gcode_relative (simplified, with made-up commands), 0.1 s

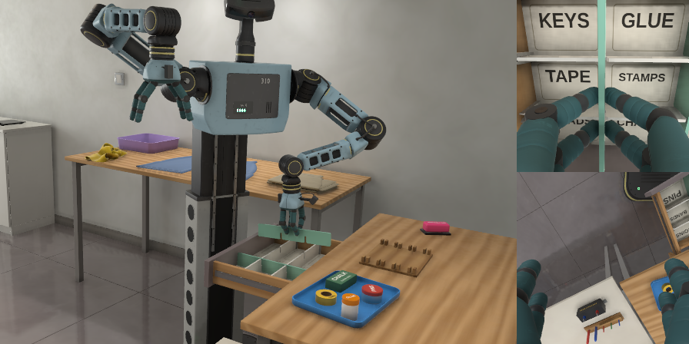R 358 -405 1253, 0 0 -100, 0 100 0, 112, tips 19 -66 131, 19 66 131, -19 66 131, -19 -66 131. L 214 116 841, 5 7 -100, 48 -87 -4, 0, tips 19 7 131, 19 -8 131, -19 -8 131, -19 7 130. Base. Camera 1585 -885 1411, -83 52 -22, 52 85 5

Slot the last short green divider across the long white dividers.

T2 G91 G1 X-2.1 Y-1.3 Z-4.9 A0.0 B0.0 C0.0 S0.4
